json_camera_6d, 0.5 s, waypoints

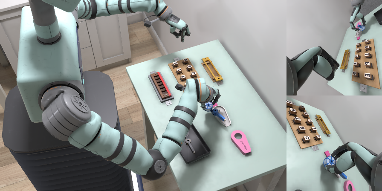R 245 32 1357, 5 62 78, 75 -54 38, 29, tips 13 17 104, 18 59 105, 3 58 105. L 162 -229 1479, 29 68 68, -85 -14 51, 0, tips 18 -37 67, 15 -39 104, 6 -36 63. Base. Camera 1959, -6 -62 -78
{"right": {"position": [0.245, 0.032, 1.357], "rotation": [-0.656, -0.571, 0.493, 0.753, -0.538, 0.380], "gripper": 0.029, "thumb": [0.013, 0.017, 0.104], "index": [0.018, 0.059, 0.105], "middle": [0.003, 0.058, 0.105]}, "left": {"position": [0.162, -0.229, 1.479], "rotation": [-0.435, 0.724, -0.535, -0.851, -0.137, 0.507], "gripper": 0.000, "thumb": [0.018, -0.037, 0.067], "index": [0.015, -0.039, 0.104], "middle": [0.006, -0.036, 0.063]}, "base": [0.000, 0.000, 0.000]}

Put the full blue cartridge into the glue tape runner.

{"right": {"position": [0.294, 0.034, 1.368], "rotation": [-0.340, -0.720, 0.605, 0.939, -0.298, 0.173], "gripper": 0.014, "thumb": [0.015, 0.034, 0.100], "index": [0.017, 0.048, 0.102], "middle": [0.004, 0.053, 0.103]}, "left": {"position": [0.162, -0.229, 1.480], "rotation": [-0.436, 0.724, -0.535, -0.851, -0.137, 0.507], "gripper": 0.000, "thumb": [0.018, -0.037, 0.067], "index": [0.014, -0.040, 0.105], "middle": [0.006, -0.036, 0.063]}, "base": [0.000, 0.000, 0.000]}
